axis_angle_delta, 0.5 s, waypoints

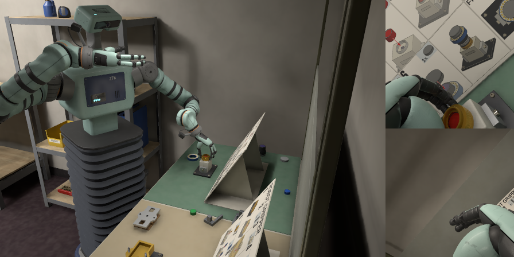R 492 -92 1446, -10 99 5, 97 11 -22, 81, tips 13 -10 103, 18 89 104, 3 90 105. L 401 308 925, 0 1 -100, -82 -57 0, 33, tips 13 -17 104, 20 -62 105, 5 -62 105. Base. Camera 1325 -565 1589, -70 60 -38, 65 76 0

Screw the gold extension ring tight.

right position: 0.0 0.1 0.0
left position: -0.2 0.0 -0.1; rotation: -0.01 0.01 -1.00 54.7; gripper: 1.9; thumb: 0.0 -0.6 -0.1; index: -0.1 0.2 0.0; middle: 0.0 0.4 -0.1
base: 0.0 0.0 0.0
